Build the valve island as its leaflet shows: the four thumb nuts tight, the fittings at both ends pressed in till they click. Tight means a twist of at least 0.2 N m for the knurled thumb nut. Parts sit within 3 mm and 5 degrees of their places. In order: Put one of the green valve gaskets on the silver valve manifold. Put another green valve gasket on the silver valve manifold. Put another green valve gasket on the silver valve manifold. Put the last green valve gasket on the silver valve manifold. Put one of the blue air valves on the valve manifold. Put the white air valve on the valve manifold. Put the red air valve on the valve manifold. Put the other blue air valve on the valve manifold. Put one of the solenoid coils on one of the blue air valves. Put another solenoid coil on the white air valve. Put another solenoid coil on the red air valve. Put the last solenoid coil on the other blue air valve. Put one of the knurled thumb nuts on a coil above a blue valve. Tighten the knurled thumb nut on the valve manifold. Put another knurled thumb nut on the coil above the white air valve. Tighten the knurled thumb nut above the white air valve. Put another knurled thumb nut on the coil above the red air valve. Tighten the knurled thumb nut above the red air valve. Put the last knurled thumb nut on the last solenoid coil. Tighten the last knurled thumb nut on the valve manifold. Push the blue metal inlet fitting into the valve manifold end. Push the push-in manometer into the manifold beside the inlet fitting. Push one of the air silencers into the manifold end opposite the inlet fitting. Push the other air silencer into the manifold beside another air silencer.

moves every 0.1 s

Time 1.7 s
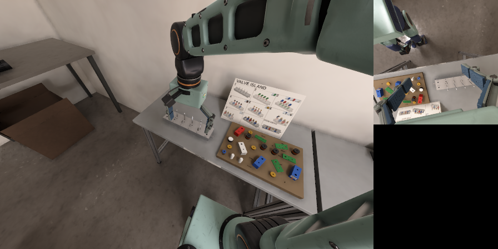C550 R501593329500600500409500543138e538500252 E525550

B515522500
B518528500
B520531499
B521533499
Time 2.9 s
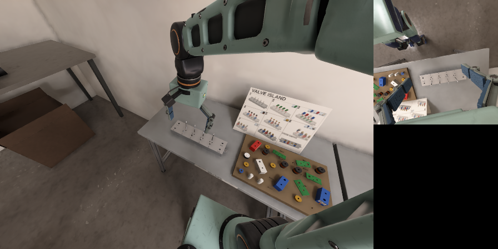C550 R501593329500600499410500543138e538500253 E525550

hold
hold
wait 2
E498500
E495501
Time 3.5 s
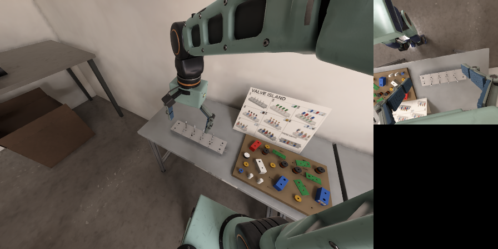C550 R501593329500600499409500542138e538500253 E525550

E492501
hold
hold
hold
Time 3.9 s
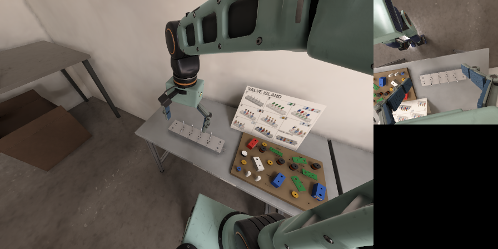C550 R499593329500600499408500540138e538500254 E524550

hold
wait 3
R509504498500505500497
R521509495500511500490
R534514492500517500500
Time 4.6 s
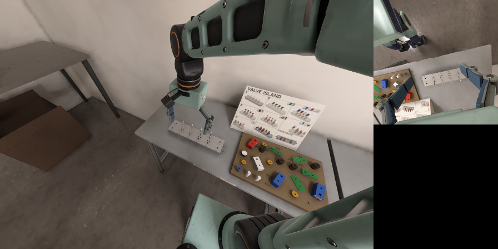C550 R503595328500600499412500547129e538500252 E524550

R544518490500522500492
R550522488500525501500
R550521488500526500491
R550521488499526500500
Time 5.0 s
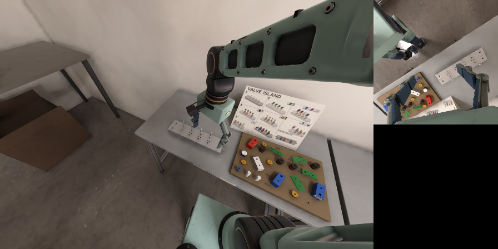C550 R523603323499600499434500575115e540499244 E524550

R549521489499525500491
R550521489500526500500
R551522488500526499491
R550521487500526499500
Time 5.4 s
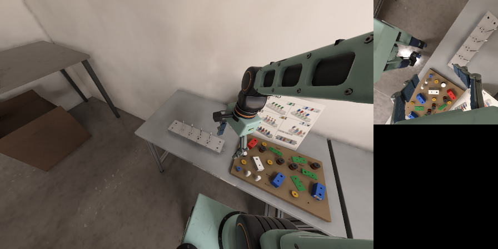C550 R545613318497600500468500595101e541499242 E524550

R550521488500526499491
R551522488500526499500
R550522489499525500491
R549521489500525500500
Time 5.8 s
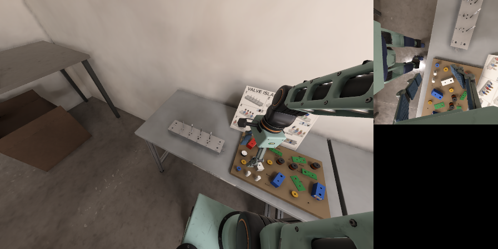C550 R567622313496600500507500600086e544499248 E524550

R550521489500526499492
R550521488500526499500
R550521489500525499491
R551522488500526499500
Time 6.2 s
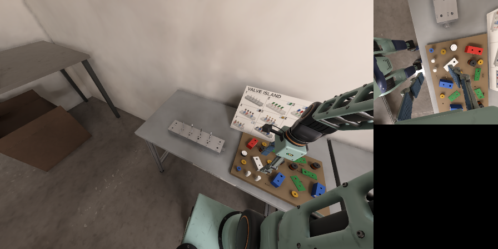C550 R588632308496600501545500589073e550501258 E524550

R550521489500525499491
R551521489500525499500
R551521489500526499491
R551521489500526499500
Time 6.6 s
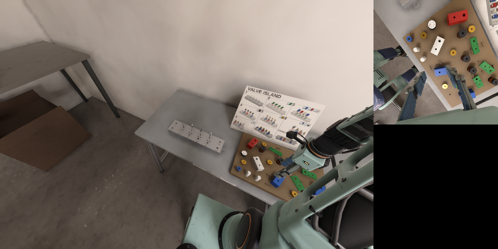C550 R610641303497600502575501566058e562505270 E524550

R551522489500526499491
R550522489501525499500
R548521489501525499494
R544518489500523499500
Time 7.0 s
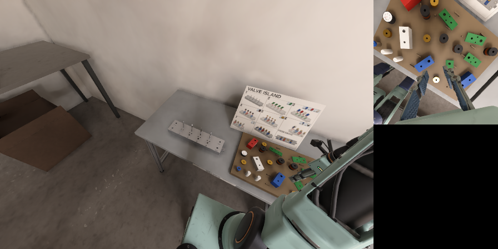C550 R631650298498600504595501532044e577514279 E524550

R538516492500519499500
R526511495501513499500
R516506497501508499500
R508502499500504499500
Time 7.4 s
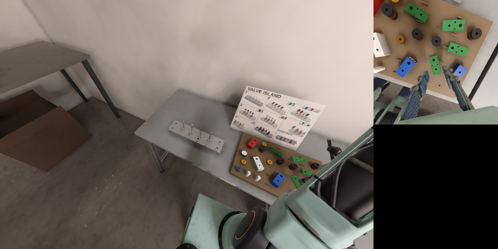C550 R643655295499600504599501512044e586521283 E524550

R502501500500501499497
R499500501500500499497
R499500500500500500497
hold
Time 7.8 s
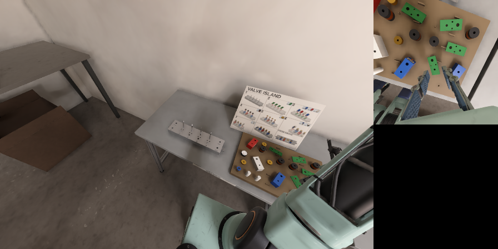C550 R644656295499600504600500509041e586521283 E524550

hold
hold
R497508498499501500500
R495517497498503500500
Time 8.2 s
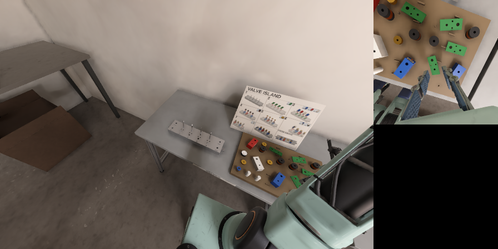C550 R644657295499600504600500509041e587522284 E524550

R496523498
R499523499
R501520499
R500516500
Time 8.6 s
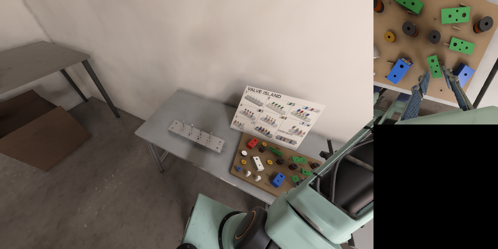C550 R643667294499600502600501507041e591526286 E524550

R500509500
hold
hold
R501501500500500500481
